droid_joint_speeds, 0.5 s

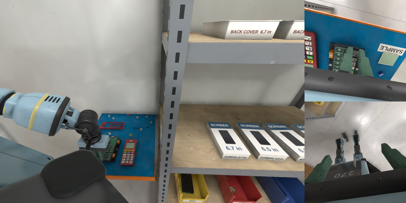R joints 121 31 -52 129 -52 115 -70, 264 -141 357, 0 0 -100, 0 -100 0, 110. L joints 41 106 -51 132 -99 59 71, 267 456 42, 0 1 -100, -59 81 1, 13. Torso joints 458. Base. Head 39 32. Camera 152 56 547, 66 54 -52, 63 -78 0

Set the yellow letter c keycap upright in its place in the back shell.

[0.00, 0.00, 0.00, 0.00, 0.00, 0.00, 0.00, 0.00, 0.02, 0.04, 0.03, 0.02, 0.06, 0.02, -0.02, 0.79, 0.000, 0.000, 0.000, 0.000, 0.00, 0.00]
